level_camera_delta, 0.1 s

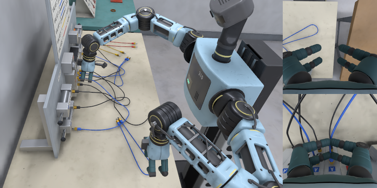R -206 761 962, -12 99 -1, 5 0 -100, 0, tips 19 -4 109, 19 6 109, -19 6 108, -19 -3 109. L 107 650 416, 0 100 0, 12 0 -99, 35, tips 19 26 110, 19 -26 110, -19 -26 111, -19 26 110. Base. Camera 842, 7 65 76, 99 -11 0

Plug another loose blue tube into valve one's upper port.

R493500500500500499500t500516485i500479477m500480479r500520478 L498501500500500500499t500499500i500499500m500500500r500500500 B500500500
